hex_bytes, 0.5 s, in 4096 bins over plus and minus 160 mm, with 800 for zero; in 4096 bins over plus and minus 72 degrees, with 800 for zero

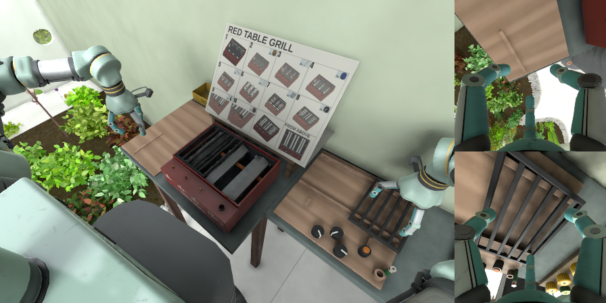R 451 637 292, 0 100 0, 71 0 -71, 122, tips 0 -69 147, 60 35 147, -59 35 147. L -364 536 581, 0 100 0, 78 0 -62, 74, tips 0 45 147, 39 -22 146, -39 -23 146. Base. Camera 676, -5 77 64, 100 7 0

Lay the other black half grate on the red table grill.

8088078E180080080023E8008008008008008008008008008008008008008008007AA800800800800800800800800800800800800
